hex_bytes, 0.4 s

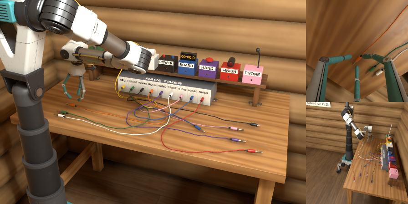R -405 798 1559, -17 98 14, -27 9 -96, 40, tips 0 -27 199, 23 13 200, -23 13 199. Base. Camera 856, 0 47 88, 100 1 0

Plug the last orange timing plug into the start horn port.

7E58398767E4801794C48800800800800800800800800800800800800
